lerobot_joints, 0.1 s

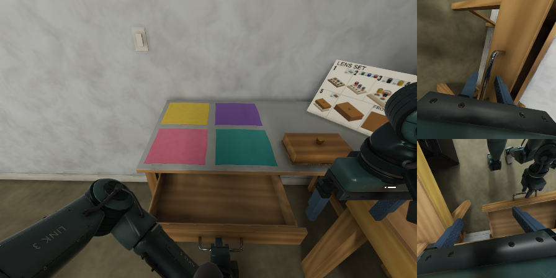R joints 126 70 -114 138 -75 89 -115, 297 -251 1071, 0 -1 -100, 0 100 -1, 110. L joints 62 -2 -129 101 10 -94 40, 346 -30 782, 76 -2 -65, 65 -1 76, 37. Torso joints 442. Base. Head 0 38. Camera 116 0 1383, 79 0 -61, 0 -100 0
{"right_j1.pos": 125.7, "right_j2.pos": 69.9, "right_j3.pos": -113.8, "right_j4.pos": 138.1, "right_j5.pos": -74.8, "right_j6.pos": 88.6, "right_j7.pos": -114.5, "right_grip.pos": 100, "left_j1.pos": 62.0, "left_j2.pos": -2.0, "left_j3.pos": -129.3, "left_j4.pos": 101.2, "left_j5.pos": 10.0, "left_j6.pos": -94.0, "left_j7.pos": 40.5, "left_grip.pos": 33, "t1.pos": 442.4, "forward.pos": 0.0, "left.pos": 0.0, "turn_left.pos": 0.0, "pan.pos": 0.0, "tilt.pos": 37.9}

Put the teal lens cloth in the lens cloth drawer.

{"right_j1.pos": 125.3, "right_j2.pos": 68.7, "right_j3.pos": -113.7, "right_j4.pos": 137.3, "right_j5.pos": -74.8, "right_j6.pos": 88.0, "right_j7.pos": -111.8, "right_grip.pos": 95, "left_j1.pos": 62.4, "left_j2.pos": -1.6, "left_j3.pos": -128.6, "left_j4.pos": 102.8, "left_j5.pos": 10.9, "left_j6.pos": -94.6, "left_j7.pos": 40.1, "left_grip.pos": 33, "t1.pos": 442.5, "forward.pos": -0.2, "left.pos": 0.0, "turn_left.pos": 0.0, "pan.pos": 0.1, "tilt.pos": 37.9}
